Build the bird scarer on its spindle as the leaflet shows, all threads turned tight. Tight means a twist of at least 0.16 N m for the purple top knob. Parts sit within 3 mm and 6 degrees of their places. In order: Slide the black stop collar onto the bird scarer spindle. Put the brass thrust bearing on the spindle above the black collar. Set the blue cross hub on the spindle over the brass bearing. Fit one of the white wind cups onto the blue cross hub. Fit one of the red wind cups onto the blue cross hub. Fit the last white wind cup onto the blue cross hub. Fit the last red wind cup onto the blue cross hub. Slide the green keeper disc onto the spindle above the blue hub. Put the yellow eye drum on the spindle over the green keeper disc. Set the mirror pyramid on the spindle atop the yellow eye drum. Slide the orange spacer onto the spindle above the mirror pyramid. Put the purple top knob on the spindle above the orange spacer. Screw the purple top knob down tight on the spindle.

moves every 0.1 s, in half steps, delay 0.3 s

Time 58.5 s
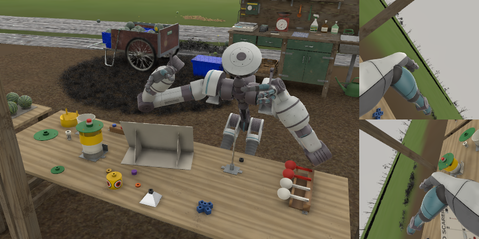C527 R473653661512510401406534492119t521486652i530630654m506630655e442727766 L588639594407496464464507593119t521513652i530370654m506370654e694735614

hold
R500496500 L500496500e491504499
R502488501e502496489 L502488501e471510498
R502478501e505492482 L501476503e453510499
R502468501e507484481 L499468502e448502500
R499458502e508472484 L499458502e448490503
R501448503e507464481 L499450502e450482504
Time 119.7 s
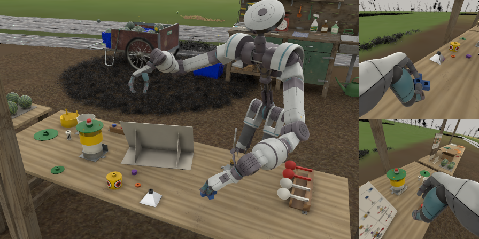C527 R436687720497593463400500508050t521523653i530593654m506593654e500686837 L540745550470586541581500558008t524462633i527424635m509444578e660706619

L548436580504534500500e549486493
L547432579504534500500
L546428577504534500500
L547428575503534499500
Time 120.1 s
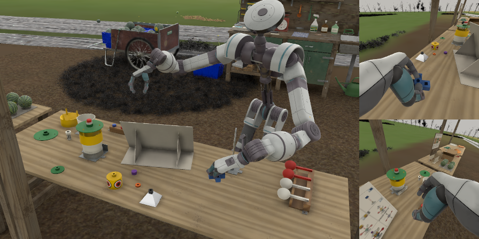C527 R436687720497593463400500508050t521523653i530593654m506593654e500686837 L551733567480587545592501540008t524462633i527424635m509444578e675706618

L546424574503534499500
L546422574503532499500
L543424574503530499500
L544424573503530499500
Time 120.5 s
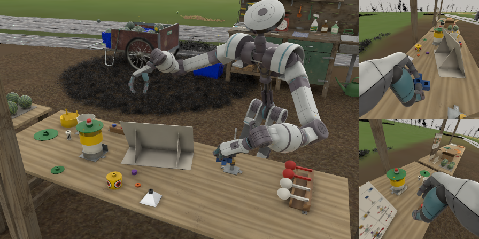C527 R436687720497593463400500508050t521523653i530593654m506593654e500686837 L561719583490586549598501518008t524462633i527424635m509444578e683703617

L543428570503528499500
L539436562503522499500
L530450550503516499500
L519464533504512500500
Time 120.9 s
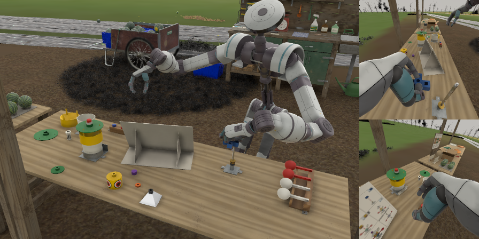C527 R436687720497593463400500508050t521523653i530593654m506593654e500686837 L570703598501587550600500497008t524462633i527424635m509444578e688699615

L510480518
L503492507
L502498501
L500498500501500498500
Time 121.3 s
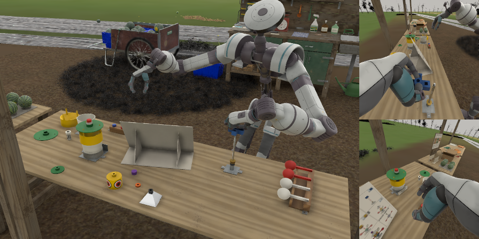C527 R436687721497593463400500508050t521523653i530593654m506593654e500686837 L577693609507586550599500485008t524462633i527424635m509444578e691697614

hold
L500500500
hold
hold
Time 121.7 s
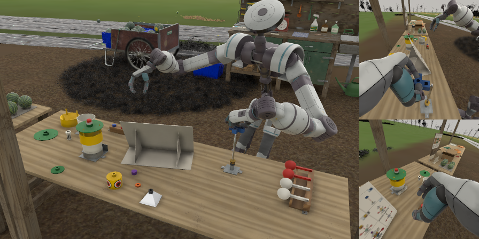C527 R436687720497593463400500508050t521523653i530593654m506593654e500686837 L578692610508586551599500484008t524462633i527424635m509444578e691697614

L502500508
L503500521500498500500
L505502536500494500500
L508504548500492500500
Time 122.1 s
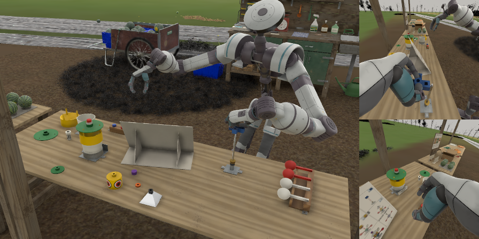C527 R436687720497593463400500508050t521523653i530593654m506593654e500686837 L578692610508586551599500484008t524462633i527424635m509444578e691697614

L509506553500492500500
L508506550502492501500
L506510535
L504518519
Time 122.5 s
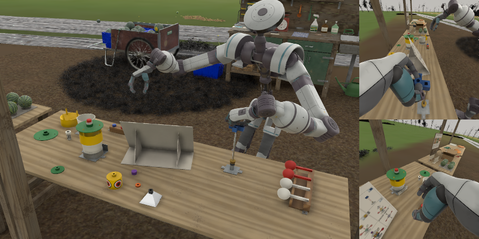C527 R436687720497593463400500508050t521523653i530593654m506593654e500686837 L578692616507586551599500488008t524462633i527424635m509444578e695698615

L500522507
L499524502
L500522500
L500520500
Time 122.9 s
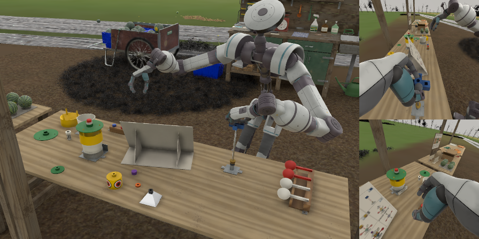C527 R436687721497593463400500508050t521523653i530593654m506593654e500686837 L580695624504586551600500491008t524462633i527424635m509444578e700700618

L500512500
hold
hold
L500510500
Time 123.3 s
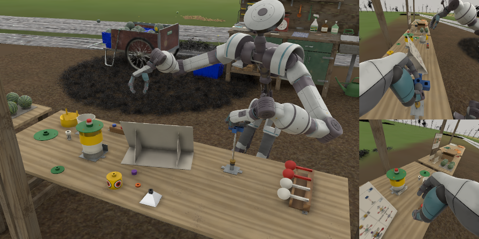C527 R436687720497593463400500508050t521523653i530593654m506593654e500686837 L580699624505585552600500491008t524462633i527424635m509444578e701701619

L500526500500498500500
L500552500
L501572498
L502592501
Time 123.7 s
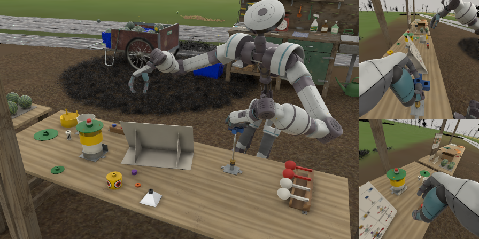C527 R436687720497593463400500508050t521523653i530593654m506593654e500686837 L580700624505585552600500491008t524462633i527424635m509444578e702702620

L500600500
L500606500
L500604500
L502600501
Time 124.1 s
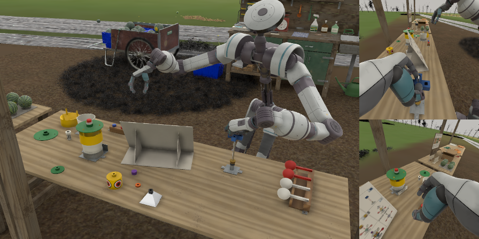C527 R436687721497593463400500508050t521523653i530593654m506593654e500686837 L580714624504585552600500492008t524462633i526424635m509444578e704706623

L502592501
L500572500
L500552500
L500532500
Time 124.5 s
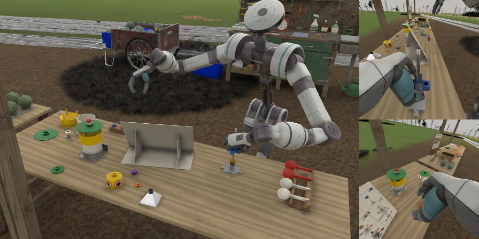C527 R436687720497593463400500508050t521523653i530593654m506593654e500686837 L580735624504585552600500492008t524462633i526424635m509444578e706713629

L500522500
L500510500
hold
hold
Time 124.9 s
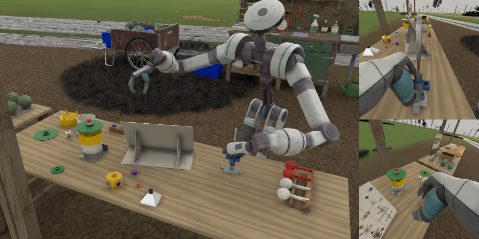C527 R436687720497593463400500508050t521523653i530593654m506593654e500686837 L580747624504585552600500492008t524462633i526424635m509444578e706716633

Lt501497499i501504498
Lt500501500i500501500
L500502500i500499500
Lt500501500
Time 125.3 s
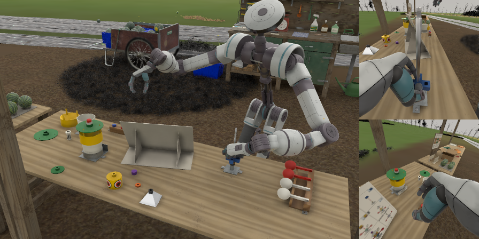C527 R436687721497593463400500508050t521523653i530593654m506593654e500686837 L580749624504585552600500492008t524462632i526424635m509444578e706717633

Lt500501500i500499500
Lt500502500i500499500
Lt500506501i499494500m500500501
Lt500510501i499489499m500501506
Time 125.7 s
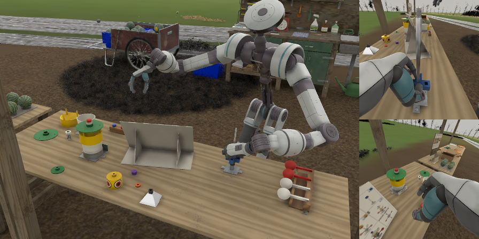C527 R436687721497593463400500508050t521523653i530593654m506593654e500686837 L580749624504585552600500492010t524464632i526423635m509444578e706717633

Lt499510501i498488499m500501507
Lt499508501i498490500m500500507
L500500500m500500507
L500496500t500498501i500501501m500501508
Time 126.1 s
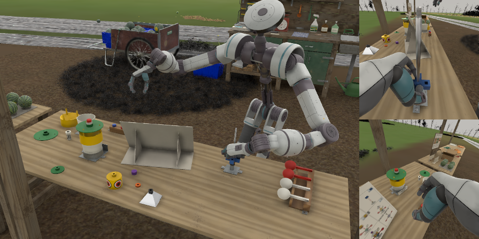C527 R436687721497593463400500508050t521523653i530593654m506593654e500686837 L580749624504585552600500492020t525471633i526415635m509445582e706717633

L500494496t500499500i500502500m500501505
L500494486t501496499i501505499m500501499
L499488468t501494498i501507498m500500496
L495478452t500500501i500500501m500500502
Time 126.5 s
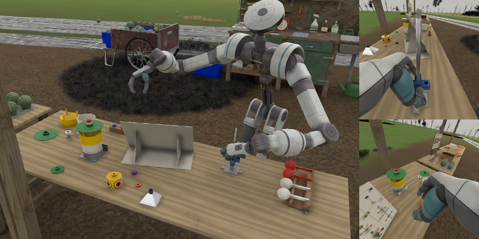C527 R436687721497593463400500508050t521523653i530593654m506593654e500686837 L579748624504585552600500492025t524473633i525410635m509446591e706717633

L489468436493494500500t500501501i500499501
L479462425486486500500t500499500i500501500m500500502
L459464427479478499500t499500500i500500501m499500501
L431474437477474499500i500500501
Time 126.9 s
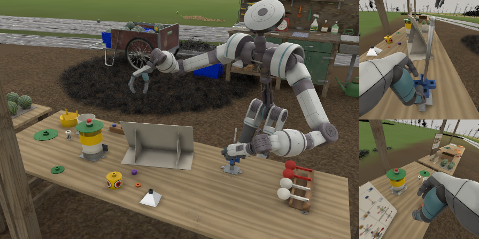C527 R436687721497593463400500508050t521523653i530593654m506593654e500686837 L579745616504586552600500492019t525470633i525414634m509446591e704715631

L413486447472472499500m500500501
L408488451471470498500
L413484450470470495500
L418480446471470493500t501500500
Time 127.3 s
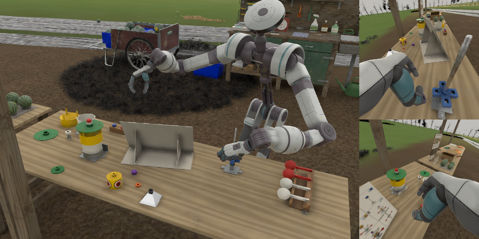C527 R436686721497593463400500508050t521523653i530593654m506593654e500686837 L568739602497592540600500507020t524470633i525414635m508446593e698712626

L420478440471468493500
L418478436471468493500
L419478437472472492500
L426480441477476492500
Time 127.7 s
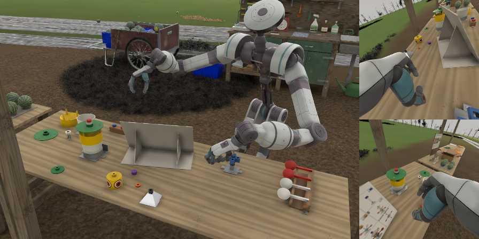C527 R436687720497593463400500508050t521523653i530593654m506593654e500686837 L551736590495598520596499528020t524470633i525414636m509446593e684711622

L442484454483482494500
L461490468489488495500
L477494483492494497500
hold
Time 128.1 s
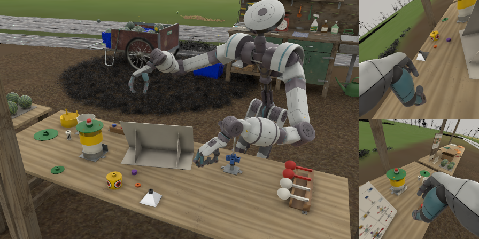C527 R436687721497593463400500508050t521523653i530593654m506593654e500686837 L536732577498600504589500546020t524470633i525414636m509446593e667708620

hold
hold
L500500500 B500499503
B500498512
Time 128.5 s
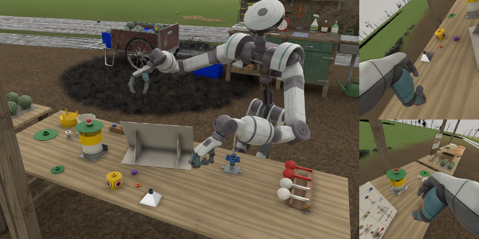C527 R436687720497593463400500508050t521523653i530593654m506593654e500686837 L532730573500600500587500549020t524470633i525414636m509446593e659706619

B501495526
B501492540
B502489552
B502488562
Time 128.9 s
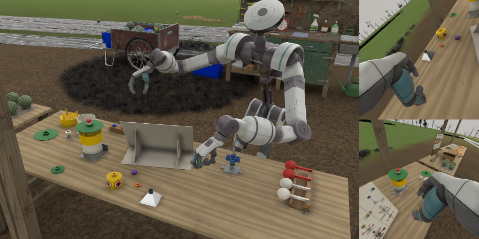C527 R437687717498593463400500506050t521523653i530593654m506593654e499686835 L535730571500600500586500551020t524470633i525414636m509446593e661706620

B503486570
B503485576
B503485580
B503485580
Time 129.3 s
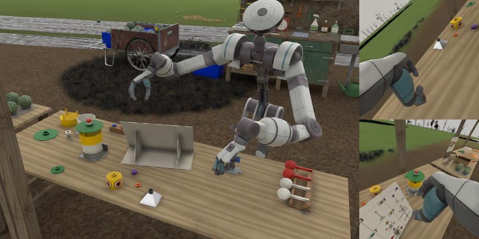C527 R443687688504593463400500490050t521523653i530593654m506593654e488686817 L563730559500600500577500564020t524470633i525414636m509446593e678706625

B503485577
B503486572
B502487565
B502489556
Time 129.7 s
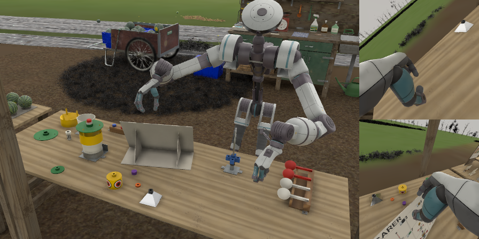C527 R460687647512593465405500468050t521523653i530593654m506593654e475686784 L606730549500600500561500579020t524470633i525414636m509446593e703706640

B501491544
B501494531
B500497517
hold
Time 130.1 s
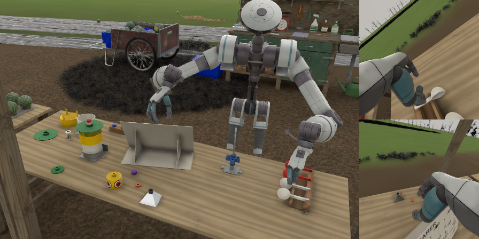C527 R480687619518593468412500452050t521523653i530593654m506593654e470686754 L641730549500600500546500589020t524470633i525414636m509446593e721707656

hold
hold
hold
hold
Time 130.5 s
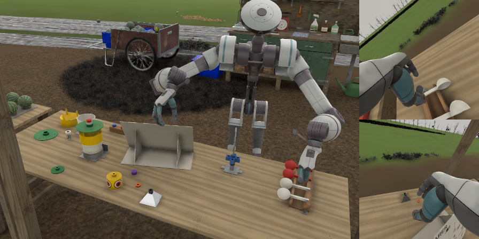C527 R486687613519593468415500448050t521523653i530593654m506593654e469686744 L649730549500600500542500591020t524470633i525414636m509446593e726707662

Li500499500
Lt500503504i499495506m500500505
Lt500514515i499482516m499495525
Lt499527519i501467518m497467551
Lt499533515i503468511m497437554
Lt499526505i506477501m498438533
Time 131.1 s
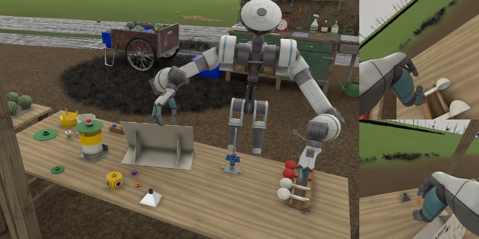C527 R485687613519593468415500448050t521523653i530593654m506593654e469686745 L649730549500600500542500591021t524471634i525412637m509446594e726706661

Lt498516500i504490499m501460510
Lt498508498m501480500
Lt498505499m500489500
hold
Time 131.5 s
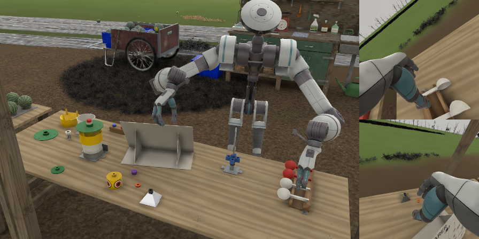C527 R485687613519593468415500448050t521523653i530593654m506593654e469686745 L649730549500600500542500591102t523505654i527375654m505391654e726706661

hold
Lt500497501i500506501m500503500
Lt500494501i500509501m500507499
L500502500t500490502i500511501m500510500
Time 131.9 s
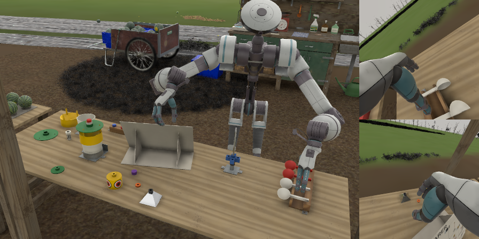C527 R485687613519593468415500448050t521523653i530593654m506593654e469686745 L649730549500600500542500591119t521514652i529370654m506370655e726706661

Lt500490501i500510500m500511500
Lt500489500i500510500m500511500
Lt500490500i501510500m500511500
Lt500491499i501511500m500511500
Lt500491500i500511500m500511500
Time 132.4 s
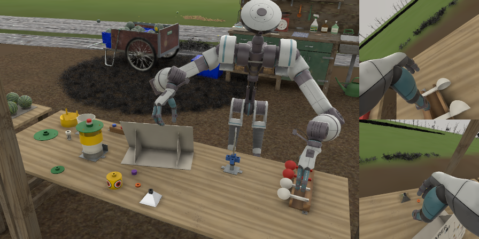C527 R485687613519593468415500448050t521523653i530593654m506593654e469686745 L649731549500600500542500591102t521504654i529383655m506380655e726707661

Lt500490500i500511500m500511500
Lt500489500i500511500m500511500
Lt500490500i500511500m500511500
Lt500491500i500511500m500511500
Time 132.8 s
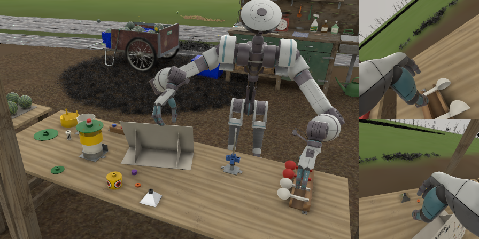C527 R485687613519593468415500448050t521523653i530593654m506593654e469686745 L649731549500600500542500591076t521492653i530397655m506395655e726707661

Lt500491500i500511500m500511500
Lt500490500i500506500m500511500
Lt500490500i500506500m500505500
Lt500497500i500502500m500501500
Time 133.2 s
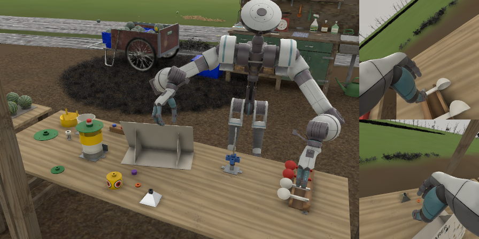C527 R485687613519593468415500448050t521523653i530593654m506593654e469686745 L649731549500600500542500591050t521480653i530411655m506408655e726707661

Lt500497499i500505499m500502499
Lt500498500i500501500m500502500
Lt500495500
hold
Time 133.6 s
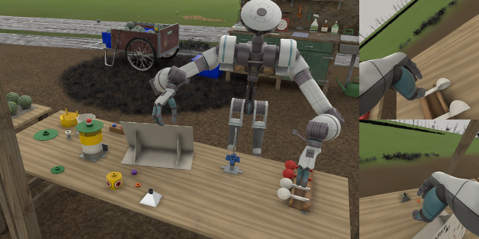C527 R485687613519593468415500448050t521523653i530593654m506593654e469686745 L649731549500600500542500591031t521469654i530419655m506417655e726707661

Lt500496499i500503499m500502499
Lt500499500i500500499m500501500
hold
L500502500i500498500
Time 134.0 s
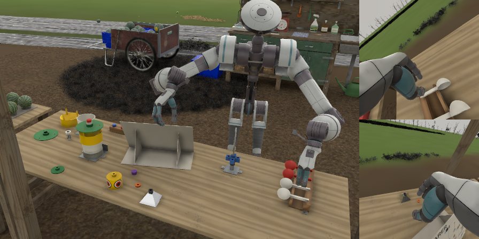C527 R485687613519593468415500448050t521523653i530593654m506593654e469686745 L649731549500600500542500591026t521466653i530420655m506419655e726707661

L500504500i500499501
L500508500
L500508500
L503510499
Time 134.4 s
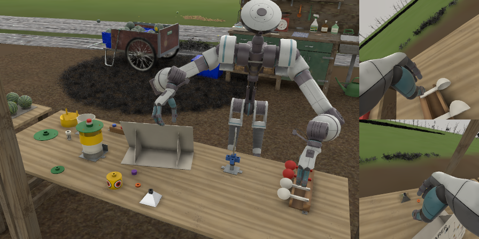C527 R485687613519593468415500448050t521523653i530593654m506593654e469686745 L649731549500600500542500591024t521465653i530420654m506420655e726707661

L503512499
L503514499
L500514500
L500516500
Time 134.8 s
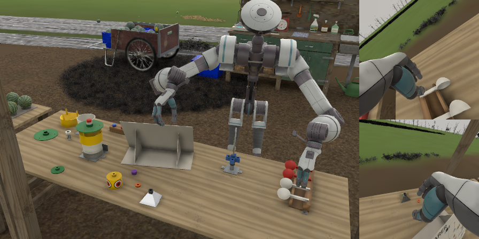C527 R485687613519593468415500448050t521523653i530593654m506593654e469686745 L649733549500600500542500591025t521465653i530419655m506420655e726707662

L501518498
L503520499500498500500
L503520499
L503524499
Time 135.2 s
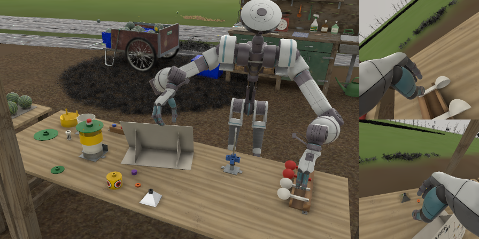C527 R485687613519593468415500448050t521523653i530593654m506593654e469686745 L649736549500600500542500591025t521465653i530419655m506420655e726708663

L503524499
L503524499
L501520498
L500518500
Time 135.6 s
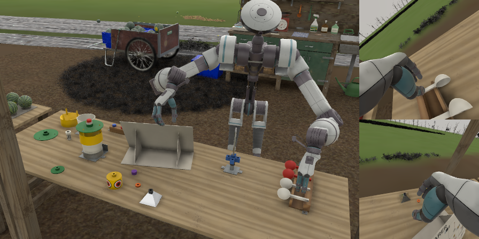C527 R485687613519593468415500448050t521523653i530593654m506593654e469686745 L650740549500600500541500591025t521465653i530419655m506420655e726710664

L500518500
L500518500
L500514500
L500512500
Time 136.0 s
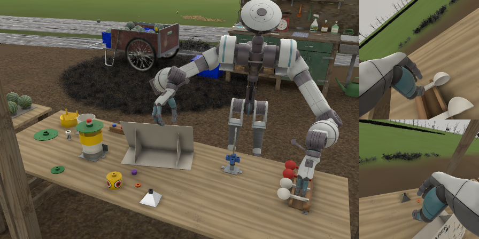C527 R485687613519593468415500448050t521523653i530593654m506593654e469686745 L650744549500600500541500591025t521465653i530419655m506420655e725711665

L500510500
L500510500
L500508500
L502508501
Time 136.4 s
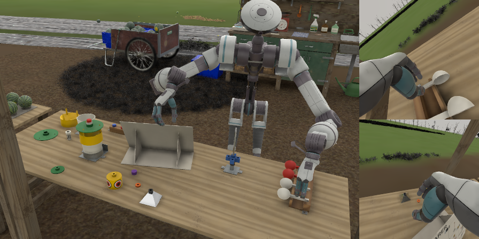C527 R485687613519593468415500448050t521523653i530593654m506593654e469686745 L650747549500600500541500591025t521465653i530419655m506420655e725712665

hold
L500504500
hold
L500502500
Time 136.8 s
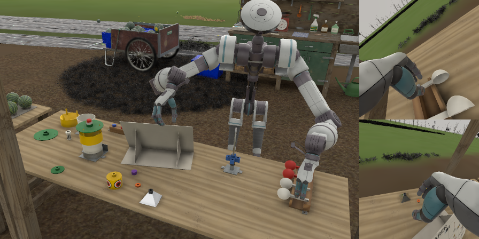C527 R485687613519593468415500448050t521523653i530593654m506593654e469686745 L650749549500600500541500591025t521465653i530419655m506420655e725713666

hold
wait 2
L502508501
L502516504
L504522505
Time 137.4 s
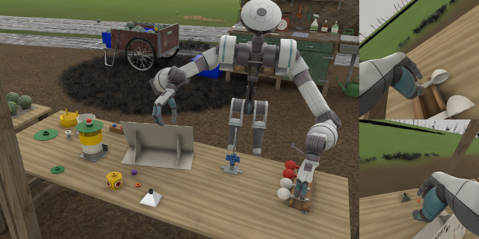C527 R485687613519593468415500448050t521523653i530593654m506593654e469686745 L650749549500600500541500591025t521465653i530419655m506420655e725713666

L503522502
L502520501
L500518500
L500512500
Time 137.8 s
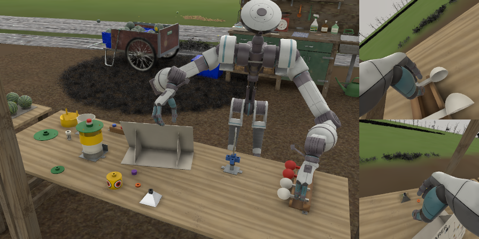C527 R485687613519593468415500448050t521523653i530593654m506593654e469686745 L651753550500600500541500591025t521465653i530419655m506420655e725714667

hold
hold
hold
Lt500496500i500504500m500504500
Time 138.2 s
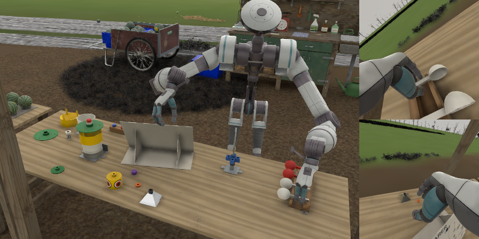C527 R485687613519593468415500448050t521523653i530593654m506593654e469686745 L651756549500600500541500591025t521465653i530419655m506420655e725715668

Lt500495500i500506500m500505500
Lt500495500i500506500m500505500
Lt500495500i500506500m500505500
Lt500495500i500506500m500505500
Lt500495500i500506500m500505500
Lt500499499i500502499m500501499
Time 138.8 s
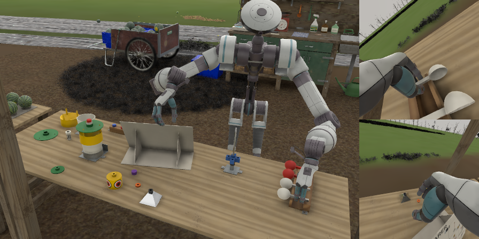C527 R485687613519593468415500448050t521523653i530593654m506593654e469686745 L651756550500600500541500591015t522460653i530425655m506424655e725715668

Lt501489496i500507497m500503498
Lt502479492i499513494m500506496
Lt503472489i499518493m501509496
hold
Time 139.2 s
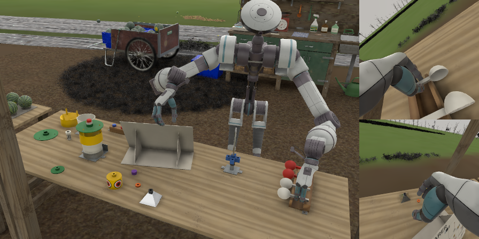C527 R485687613519593468415500448050t521523653i530593654m506593654e469686745 L651756550500600500541500591009t522458654i530429655m506428655e725715668

Lt503474490
Lm500509496
hold
hold
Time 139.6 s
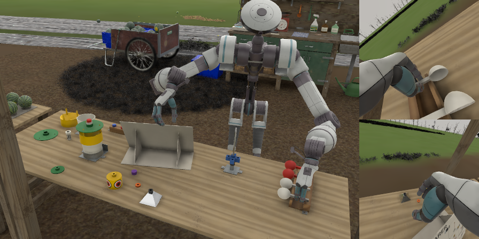C527 R485687613519593468415500448050t521523653i530593654m506593654e469686745 L651756550500600500541500591006t521456652i530430655m506428654e725715668

hold
L500494500
L500482500
L500468500
L500460500
L501452503500502500500
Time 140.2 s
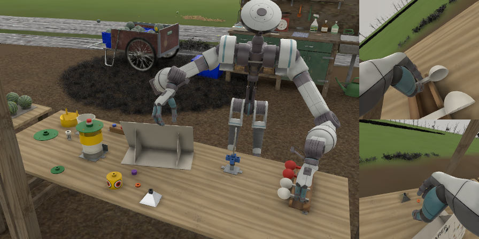C527 R485687613519593468415500448050t521523653i530593654m506593654e469686745 L651756550500600500541500591006t521456652i530430655m506428654e725715668

L500442507500508500500
L499438532500516500500
L494442569502524501500
L491456603502532501500e566490535
